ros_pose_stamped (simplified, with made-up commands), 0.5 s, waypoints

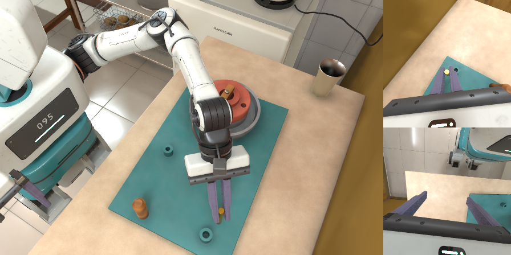R 324 -217 1223, 0 0 -100, 0 100 0, 128. L 640 58 1138, 36 -35 -86, -71 -71 0, 14. Camera 699 -155 1837, -30 45 -84, 83 55 0
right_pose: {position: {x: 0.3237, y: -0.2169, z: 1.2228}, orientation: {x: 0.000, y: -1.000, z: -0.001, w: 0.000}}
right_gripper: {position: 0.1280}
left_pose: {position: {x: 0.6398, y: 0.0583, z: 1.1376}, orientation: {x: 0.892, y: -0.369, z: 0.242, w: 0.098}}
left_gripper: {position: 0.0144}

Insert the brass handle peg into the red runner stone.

right_pose: {position: {x: 0.3234, y: -0.2160, z: 1.2230}, orientation: {x: 0.000, y: -1.000, z: 0.000, w: 0.000}}
left_pose: {position: {x: 0.5806, y: 0.2343, z: 1.1684}, orientation: {x: 0.891, y: -0.369, z: 0.244, w: 0.100}}
left_gripper: {position: 0.0000}
